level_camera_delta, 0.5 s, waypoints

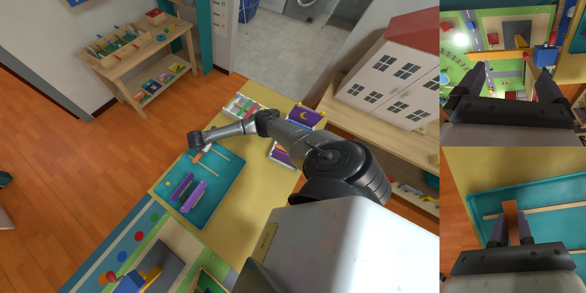R -78 758 365, 19 94 28, 82 0 -57, 21. L -368 467 -279, -4 100 9, 76 -2 65, 94. Base. Head -57 64. Camera 796, 0 90 43, 100 0 0

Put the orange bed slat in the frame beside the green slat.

R544456565501501504479 L500500500 B500500500 E501500
